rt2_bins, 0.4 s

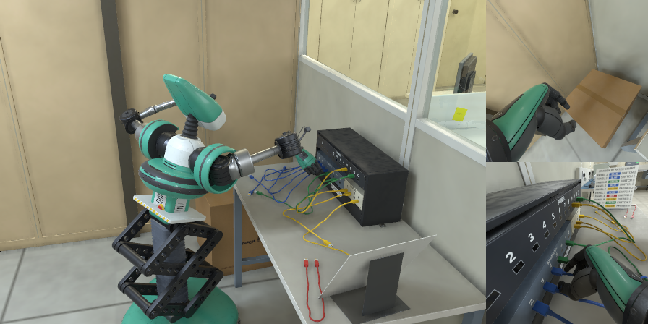R 664 -277 852, 56 -31 -77, -48 -88 1, 11, tips 15 29 124, 15 66 126, 6 43 75, -10 40 66, -22 40 59. L 490 345 962, 14 -17 -98, -76 -65 0, 14, tips 15 -27 124, 15 -68 126, 6 -43 74, -10 -40 66, -21 -39 59. Base. Camera -945 -1448 1776, 63 66 -41, 73 -68 0

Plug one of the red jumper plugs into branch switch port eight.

0 116 135 144 128 128 128 228 128 128 128 128 128 128 128 128 128 128 128 128 128 128 128 128 128 128 128 128 128 218 128 128 128 128 128 128 128 128 128 128 128 128 128 128 128 128 128 128
